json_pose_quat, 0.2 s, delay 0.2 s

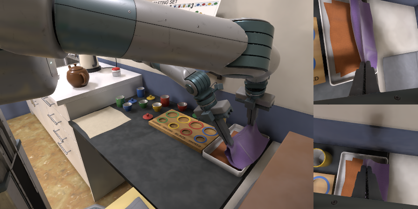R 833 -158 882, 31 13 -94, 31 -95 -3, 3. L 651 -211 881, 35 -36 -86, 27 -84 46, 2. Base. Camera 183 -604 1331, 36 81 -45, 90 -43 -4
{"right": {"position": [0.833, -0.158, 0.882], "rotation": [0.043, -0.974, -0.150, -0.163], "gripper": 0.003}, "left": {"position": [0.651, -0.211, 0.881], "rotation": [0.218, 0.949, 0.176, 0.146], "gripper": 0.002}, "base": [0.000, 0.000, 0.000]}

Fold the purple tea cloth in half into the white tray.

{"right": {"position": [0.826, -0.133, 0.857], "rotation": [0.042, -0.975, -0.151, -0.156], "gripper": 0.006}, "left": {"position": [0.642, -0.187, 0.855], "rotation": [0.201, 0.953, 0.175, 0.144], "gripper": 0.004}, "base": [0.000, 0.000, -0.001]}
